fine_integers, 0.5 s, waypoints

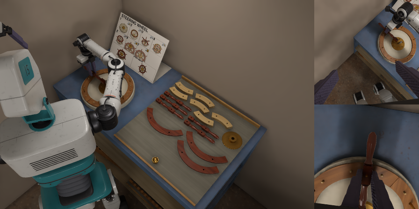R 612 -273 69, -1 0 -100, 41 -91 0, 19. L 417 52 529, 27 -25 -93, -23 -95 19, 128. Base. Camera -639 -185 1311, 55 -24 -80, -39 -92 0
61196,-27349,6905,30680,6616,-140,1915,41695,5165,52931,28699,-2987,4407,12800,0,0,0

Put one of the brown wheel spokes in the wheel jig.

61197,-27337,6044,30670,6641,-120,3415,41699,5154,52929,28700,-2988,4406,12800,2,2,4
